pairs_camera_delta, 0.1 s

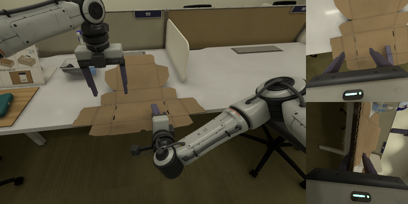R 5 42 577, -13 -42 90, -4 -90 -43, 43. L -158 -41 514, 0 72 70, 99 -9 10, 100. Base. Camera 1225, 0 -71 -70

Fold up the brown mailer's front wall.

R: position x=+0 y=+2 z=+3 rotation rx=-0.5 ry=+0.3 rz=-0.4 grip=+36 | L: position x=+38 y=+18 z=+35 rotation rx=+0.5 ry=+0.0 rz=-0.1 | base forward=+0 left=+0 turn_left=+0.0
